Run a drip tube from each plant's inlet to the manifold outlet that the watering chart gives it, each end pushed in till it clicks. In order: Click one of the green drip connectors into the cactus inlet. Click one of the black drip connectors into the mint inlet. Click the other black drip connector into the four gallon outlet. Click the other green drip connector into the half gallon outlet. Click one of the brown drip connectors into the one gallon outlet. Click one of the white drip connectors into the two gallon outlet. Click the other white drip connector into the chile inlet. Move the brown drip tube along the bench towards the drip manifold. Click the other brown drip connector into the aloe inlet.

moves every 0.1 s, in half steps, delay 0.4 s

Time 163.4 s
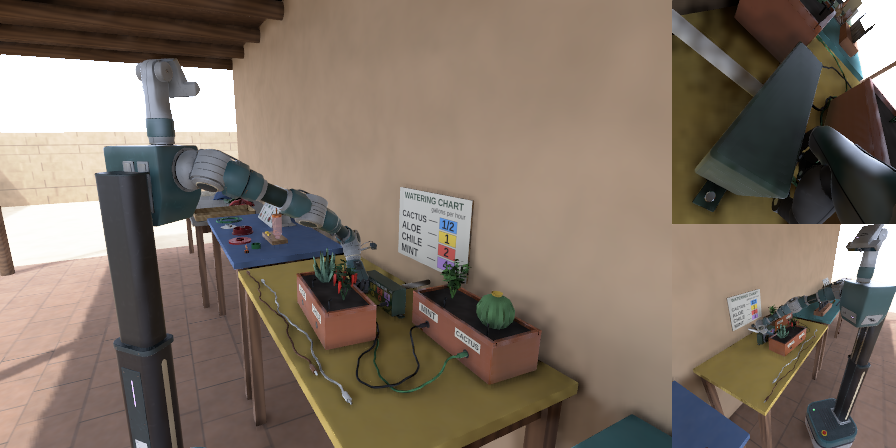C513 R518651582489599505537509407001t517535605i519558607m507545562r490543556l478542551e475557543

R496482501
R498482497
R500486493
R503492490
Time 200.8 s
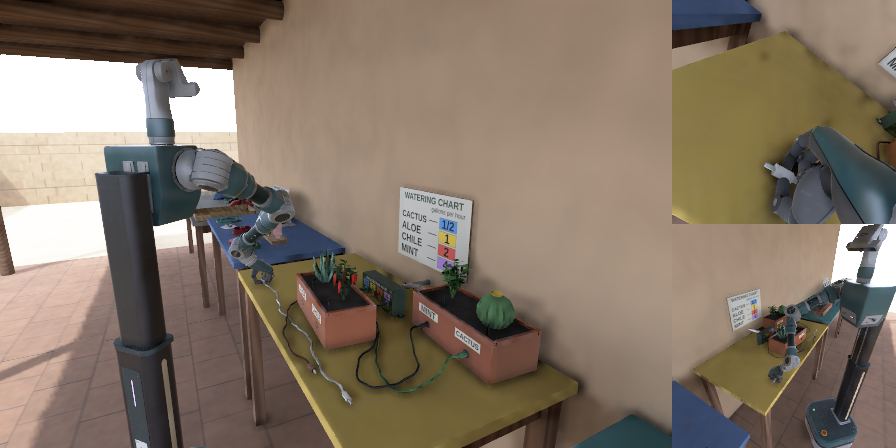C513 R415658628497600507590500543001t517535605i519557606m506544563r490541557l478541551e444559572

R455408536526508511500
R450408540528508511500
R448408541530508513500
R452408539531508512500
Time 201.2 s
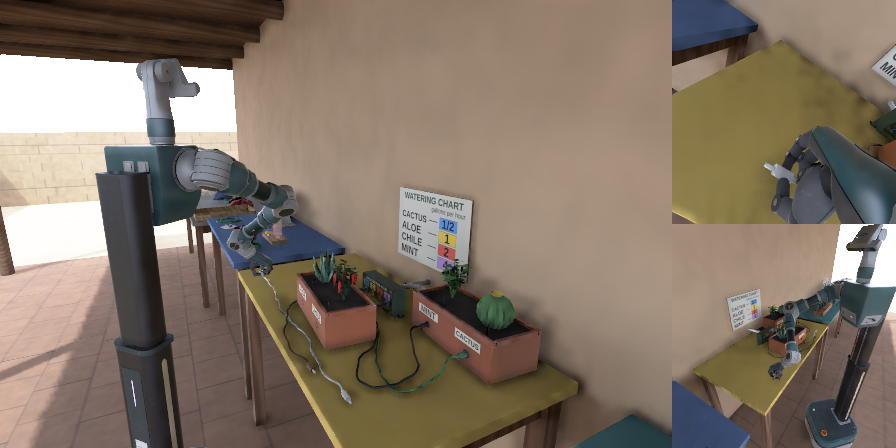C513 R413647630494599512591500541001t517535606i519557607m506545563r490542556l478542551e449553573

R453406540530508510500
R457406540530510510500
R463404540529512508500
R473400540526514508500
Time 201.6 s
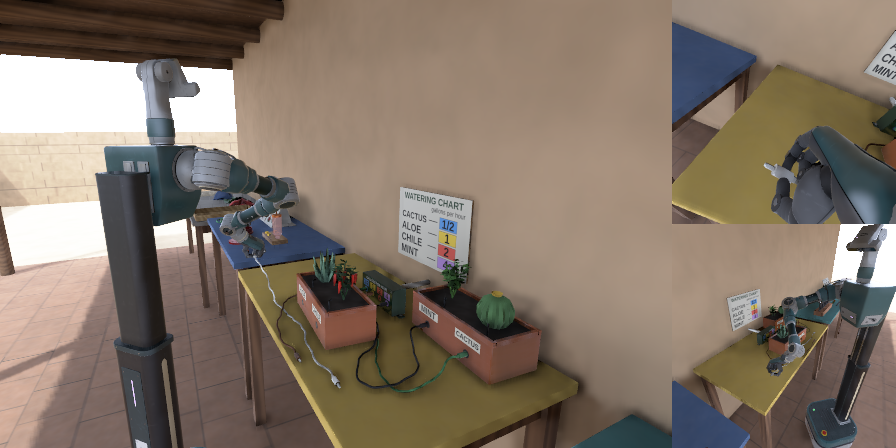C513 R403627638487594532593500536001t517535606i519557607m506545563r490543556l478542551e449546575

R482396539522516506500
R493396538521520504500
R500396537518522504500t503515492
R509396538517522502500e477434520
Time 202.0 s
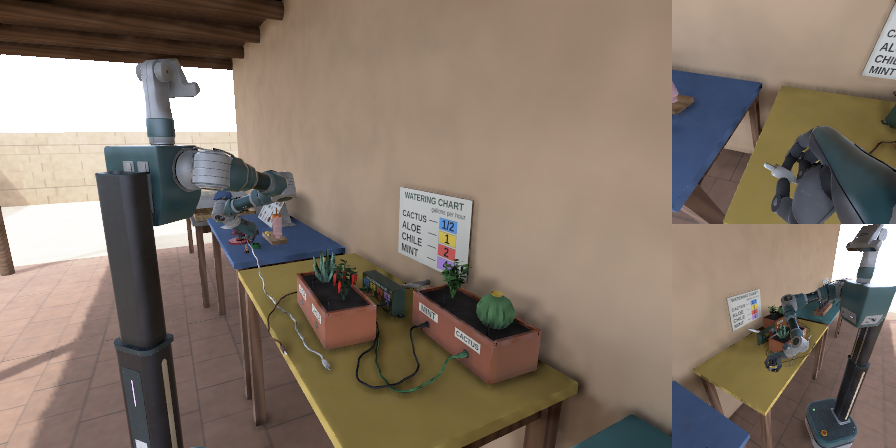C513 R395607648484584552596500529001t517535606i519557607m506545563r490543556l478542551e446541578

R513396538514524502500e476426518
R512400533513522500500e476432515
R510416527510520500500e479444508
R508442517507514500500e484456505
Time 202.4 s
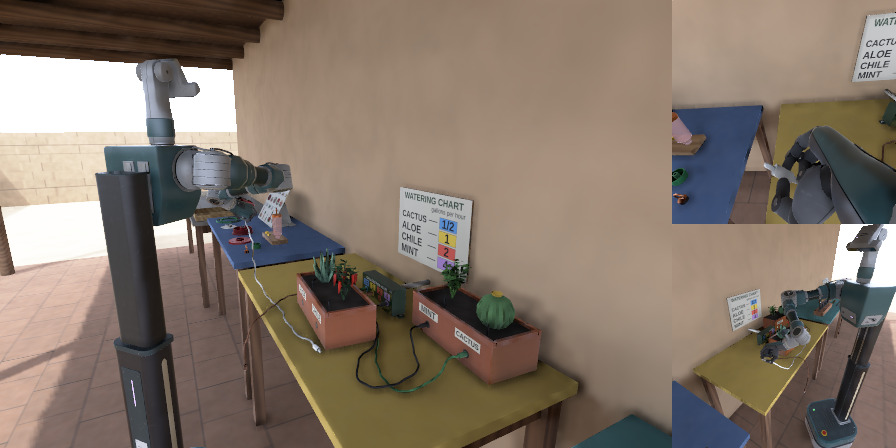C513 R393585657489574566599500516001t517535606i519557607m506545563r490543556l478542551e443533582

R503472508
hold
hold
hold
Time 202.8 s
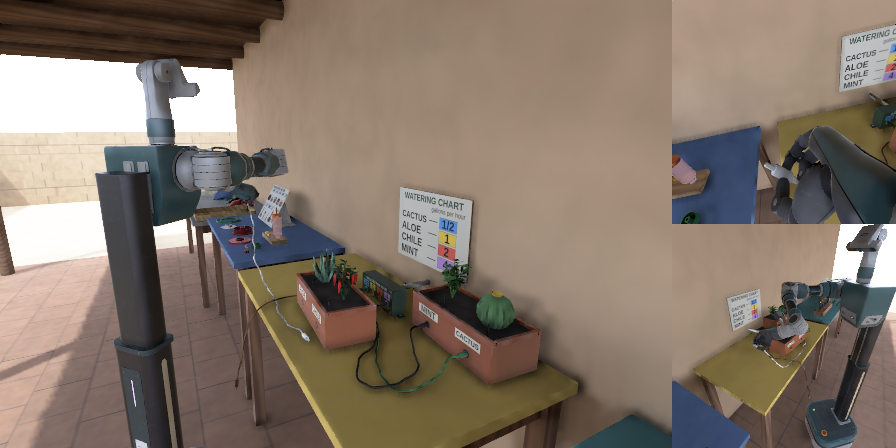C513 R397565664499568573600501501001t517535606i519557607m506545563r490543556l478542551e439519585

hold
hold
R498502497
hold
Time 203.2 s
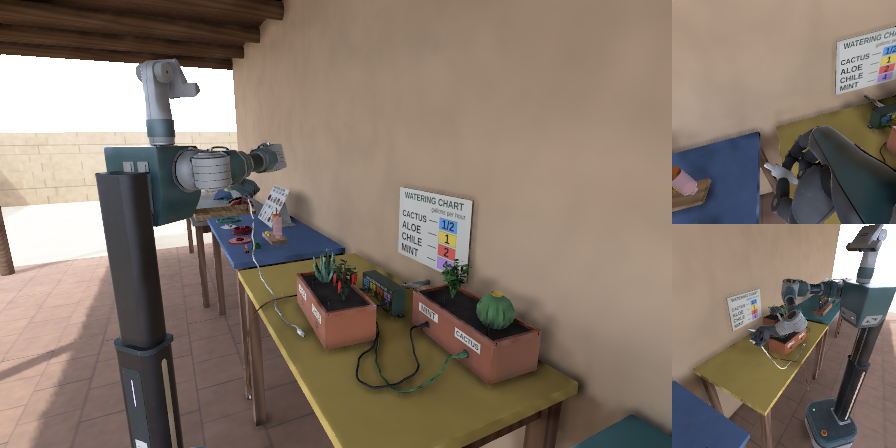C513 R398562666501567574600501498001t517535606i519557607m506545563r490543556l478542551e437516585

hold
hold
hold
hold
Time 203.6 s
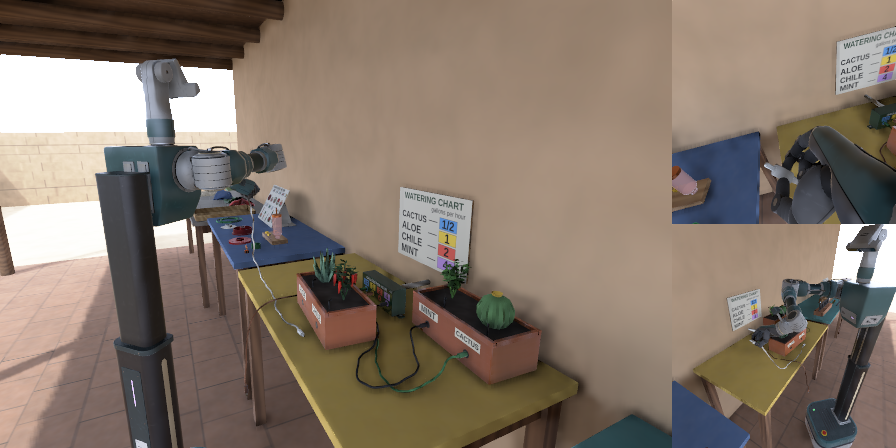C513 R397562665501567574600501498001t517535606i519557607m506545563r490543556l478542551e437516585

hold
hold
hold
hold
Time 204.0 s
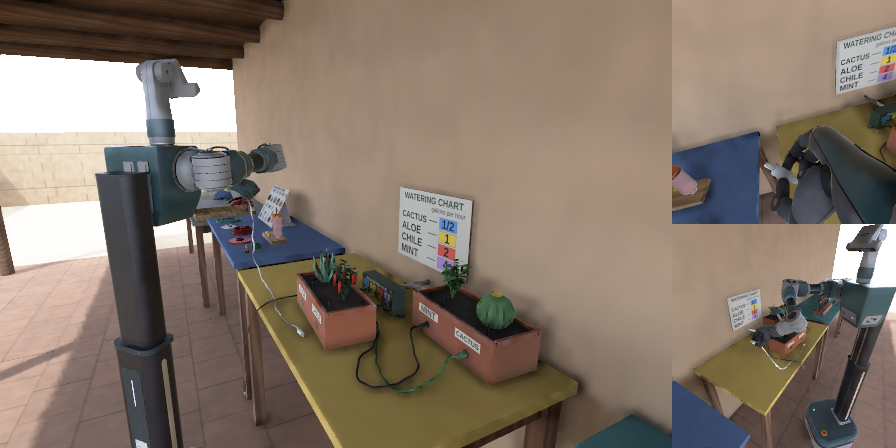C513 R397562665501567574600501498001t517535606i519557607m506545563r490543556l478542551e437516585

hold
hold
hold
Rt504515492
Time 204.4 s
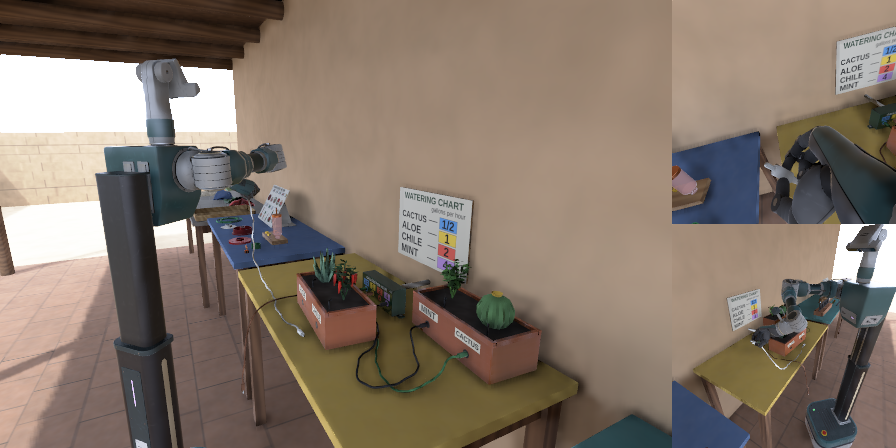C513 R397562665501567574600501498001t517535606i519557607m506545563r490543556l478542551e437516585

hold
hold
hold
hold
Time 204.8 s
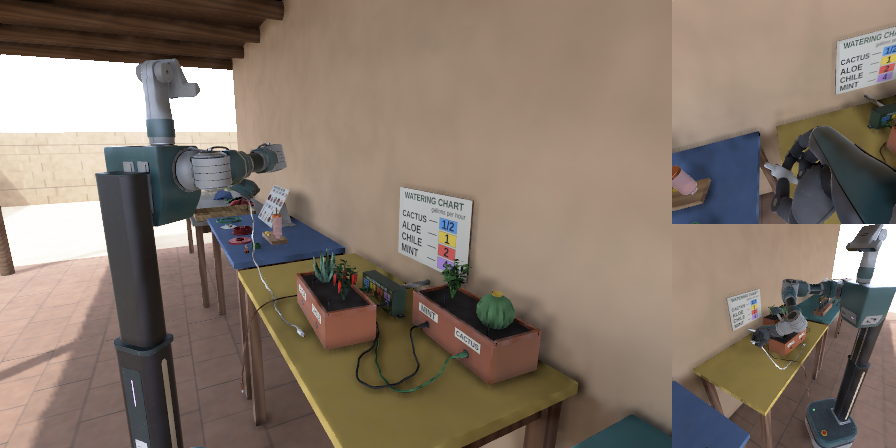C513 R397562665501567574600501498001t517535606i519557607m506545563r490543556l478542551e437516585

hold
hold
hold
hold
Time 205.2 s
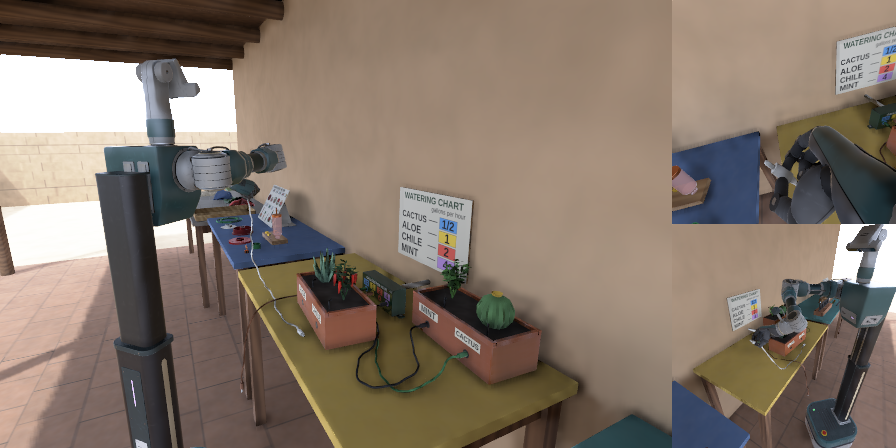C513 R397562665501567574600501498002t519534606i519557607m506545563r490543556l478542551e437516585

hold
hold
hold
hold
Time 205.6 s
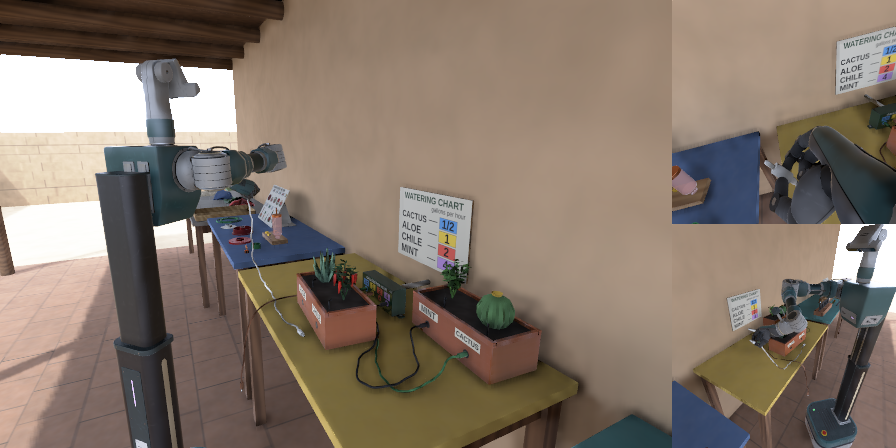C513 R397562665501567574600501498002t519534606i519557607m506545563r490543556l478542551e437516585

hold
hold
hold
hold
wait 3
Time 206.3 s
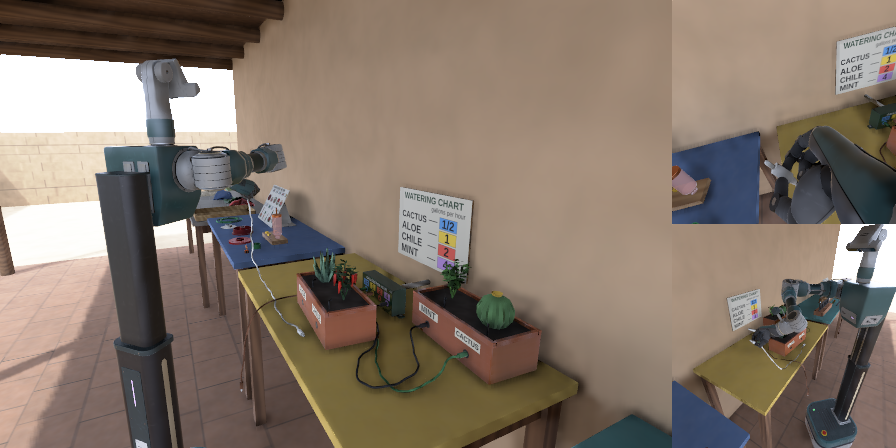C513 R397562665501567574600501498002t519534606i519557607m506545563r490543556l478542551e437516585

R516488518500506500500
R537478540502512499500
R558470557502518499500
R570470563500520500500
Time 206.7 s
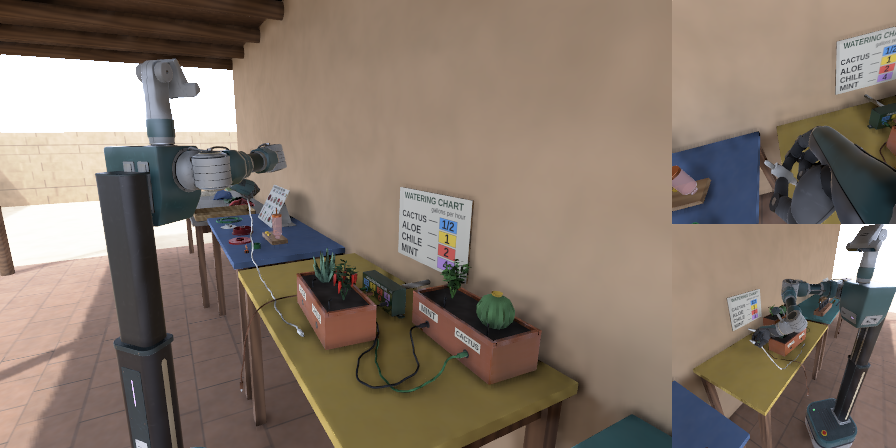C513 R397562665501567574600501498002t519534606i519557607m506545563r490543556l478542551e437516585

R584480552498522501500
R594496532498524501500
R599518505497524502500
R599534485497522502500
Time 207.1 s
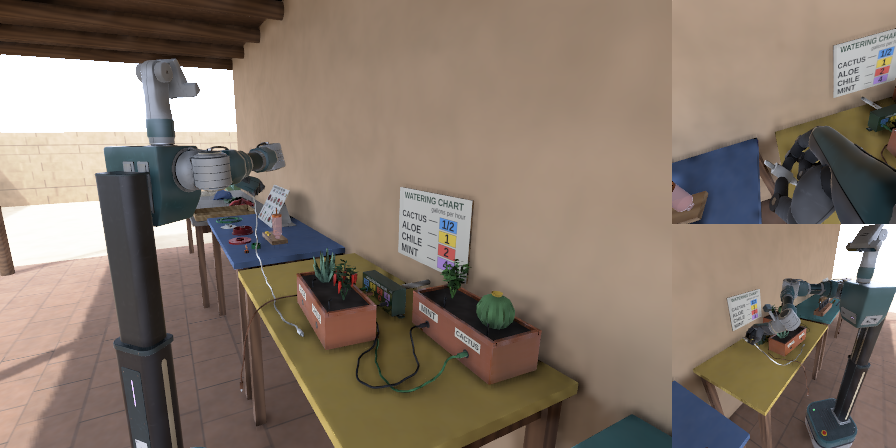C513 R405559673507567574600500490002t519534606i519557607m506545563r490543556l478542551e436515585

R596542475497520502500
R595544473496520505500
R594544472496522505500
R594544472495522504500
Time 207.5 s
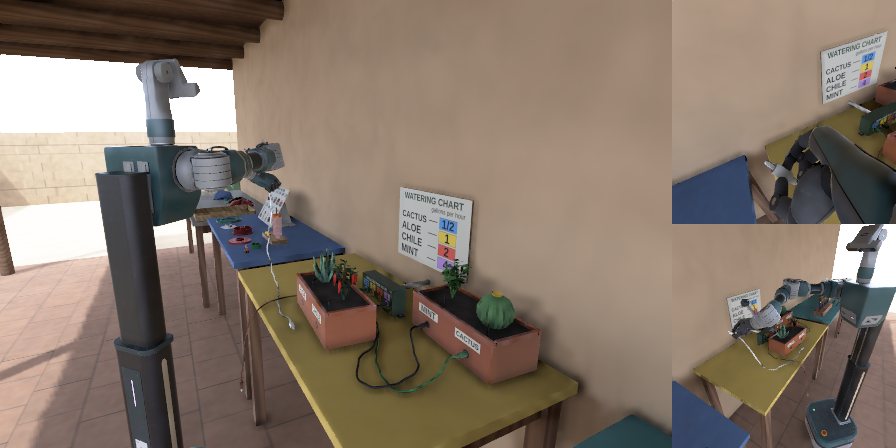C513 R424558680518568571596501474002t519534606i519557607m506545563r490543556l478542551e436515585

R592544473495520504500
R594544475496520505500
R594544472498520504500
R594542472498520504500
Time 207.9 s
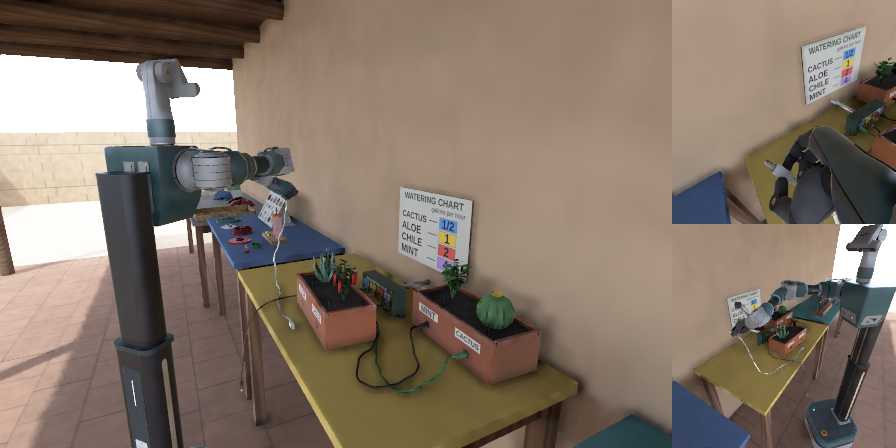C513 R445567675526571566591503460002t519534606i519557607m506545563r490543556l478542551e446520582

R592544473496520505500
R594544475496520505500t501515492
R590546470496520505500
R588548464495518506500
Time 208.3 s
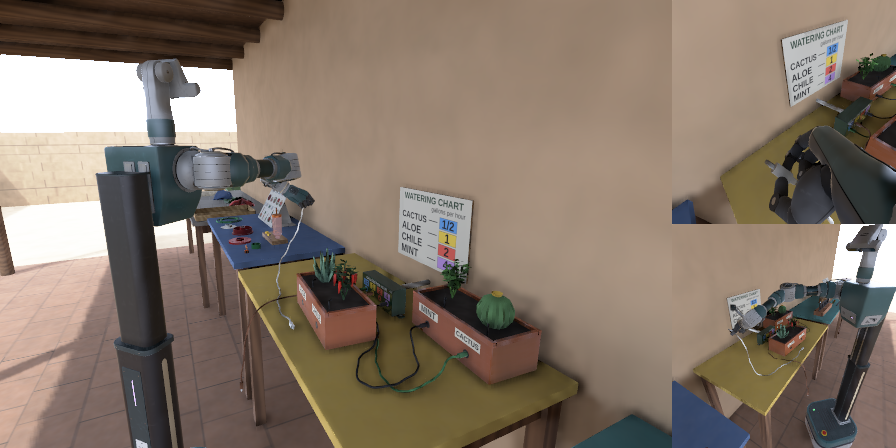C513 R466577670533573559584505447002t519534606i519557607m506545563r490543556l478542551e452524578

R579552456493514510500
R573554448491512512500
R560560440487510512500
R548560437485506514500
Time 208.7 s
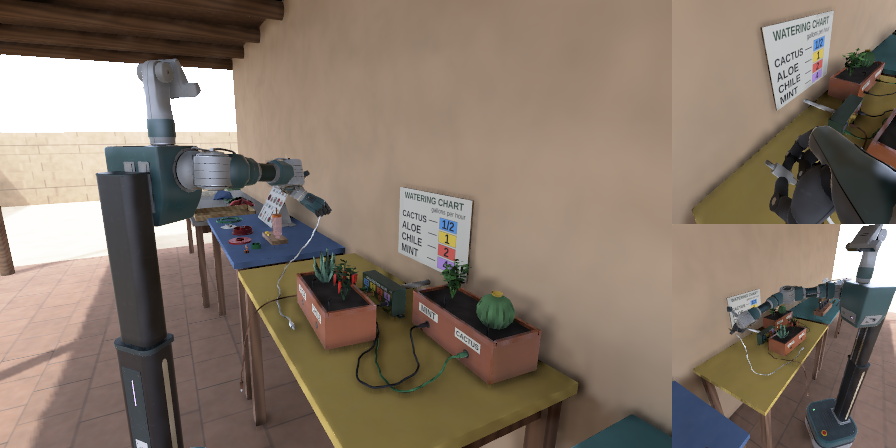C513 R486587665538576552576506435002t519534606i519557607m506545563r490543556l478542551e455530576

R534562432483502518500
R525560426482500519500
R514562422480496520500
R504562422479494518500
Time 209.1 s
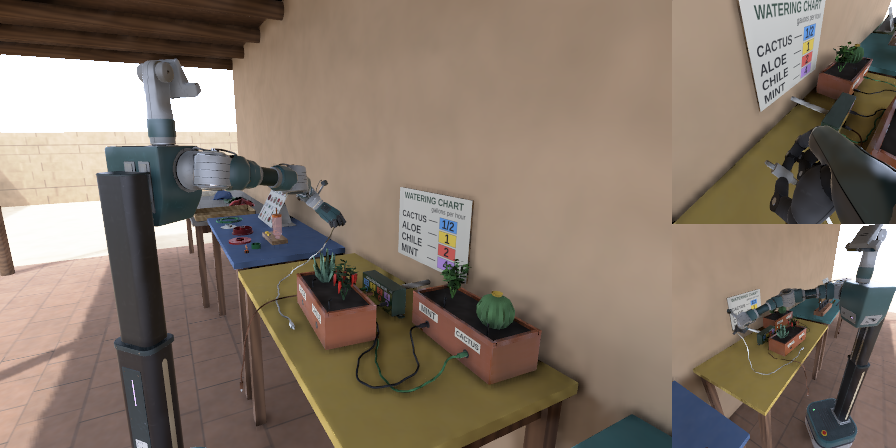C513 R502599654536583543569507428002t519535606i519557607m506545563r490543556l478542551e458535573

R498560421479494518500
R497560422477492520500
R497560422477492520500
R496560421477492520500
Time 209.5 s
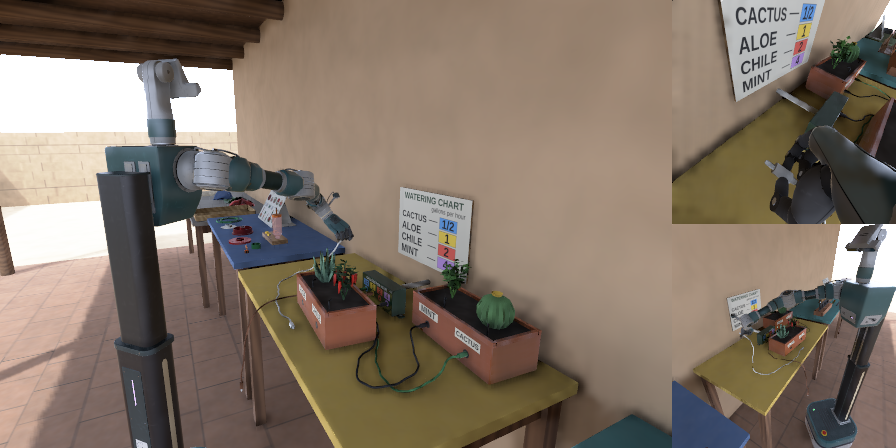C513 R508613639525591532568507427002t519535606i519557607m506545563r490543556l478542551e466540565

R499556418482494519500
R502550413486494521500
R510540407493494520500
R515530401500494520500
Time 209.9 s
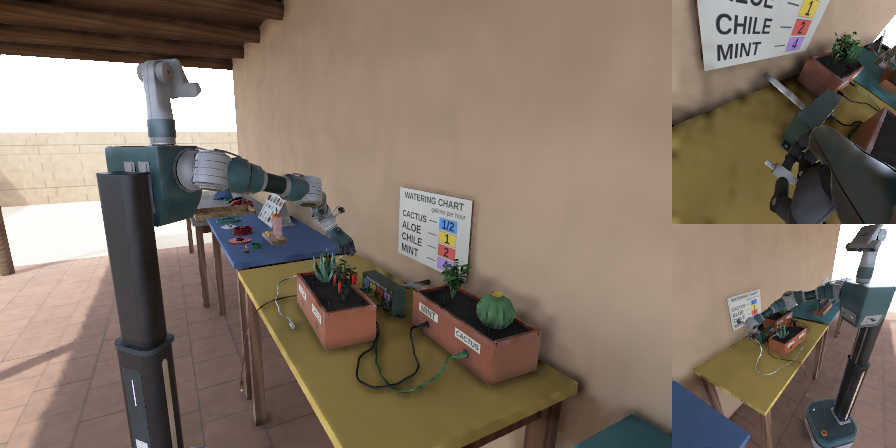C513 R508626623511598517571505429002t519535606i519557607m506545563r490543556l478542551e472544557

R520520400503494518500
R523514400504496515500
R529508403502500509500
R534506402501504504500
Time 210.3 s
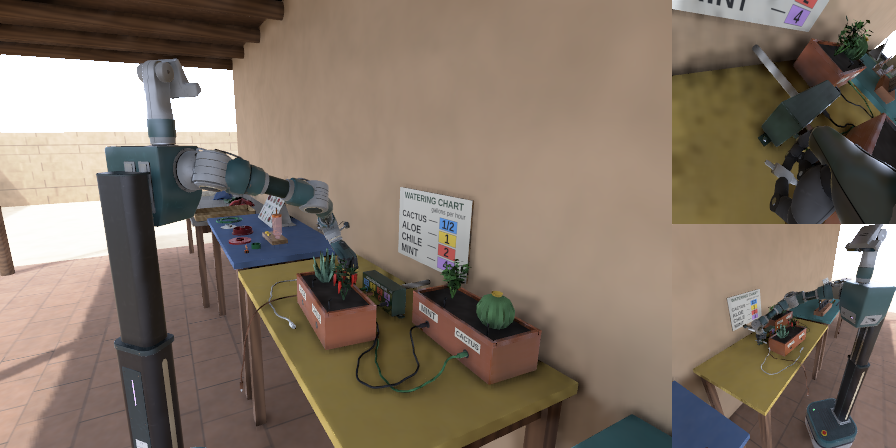C513 R508637605496600507573508432002t519535606i519557607m506545563r490543556l478542551e479547546

R534504409501506502500t498515492i503485491
R532502416501508502500
R529502426503512500500
R526504435504516502500
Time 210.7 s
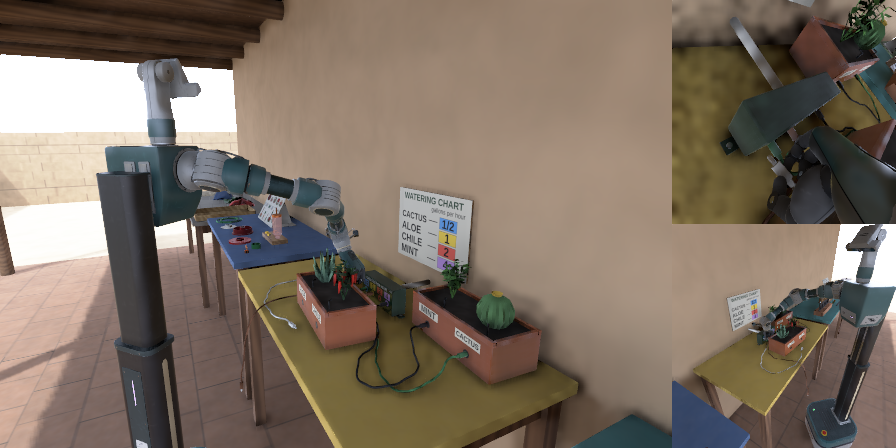C513 R514641585486599509573517434002t522535606i519557607m506545563r490543556l478542551e488544528

R522504446504516502500
R518504457504514502500
R510502473503508500500
hold
